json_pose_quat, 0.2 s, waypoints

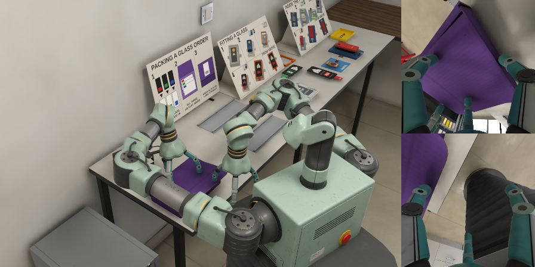R 312 24 120, 0 0 -100, -94 -34 0, 142, tips 0 -82 146, 71 41 147, -71 41 147. L 498 127 87, -29 -6 -95, 94 15 -30, 124, tips 0 70 147, 60 -35 147, -60 -35 146. Base. Camera -509 704 1134, 67 -44 -60, -55 -83 0
{"right": {"position": [0.312, 0.024, 0.120], "rotation": [0.001, 0.820, -0.573, -0.001], "gripper": 0.142, "thumb": [0.000, -0.082, 0.146], "index": [0.071, 0.041, 0.147], "middle": [-0.071, 0.041, 0.147]}, "left": {"position": [0.498, 0.127, 0.087], "rotation": [0.091, -0.642, -0.751, 0.120], "gripper": 0.124, "thumb": [0.000, 0.070, 0.147], "index": [0.060, -0.035, 0.147], "middle": [-0.060, -0.035, 0.146]}, "base": [0.000, 0.000, 0.000]}

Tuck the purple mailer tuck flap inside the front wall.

{"right": {"position": [0.303, 0.052, 0.105], "thumb": [0.000, -0.083, 0.146], "middle": [-0.071, 0.041, 0.146]}, "left": {"position": [0.503, 0.125, 0.086], "rotation": [0.097, -0.677, -0.721, 0.112], "gripper": 0.123, "thumb": [0.000, 0.070, 0.146], "index": [0.060, -0.034, 0.146], "middle": [-0.061, -0.035, 0.146]}}
